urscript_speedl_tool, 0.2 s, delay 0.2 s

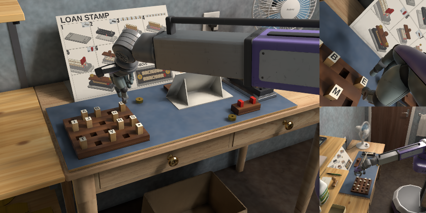R -111 485 901, 12 99 6, -43 0 90, 11, tips 15 27 121, 15 68 123, 6 36 87, -9 31 79, -18 32 70. Base. Camera 566, 1 50 87, 100 -1 0

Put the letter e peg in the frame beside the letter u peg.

speedl(in_tool([0.010, 0.003, 0.053, 0.00, 0.00, 0.00]), a=5)
rq_move(227)
set_thumb([0.000, 0.000, 0.000])
set_index([0.000, 0.000, 0.000])
set_middle([0.000, 0.000, 0.000])
set_ring([0.000, 0.000, 0.000])
set_little([0.000, 0.000, 0.000])
set_base([0.000, 0.000, 0.00])
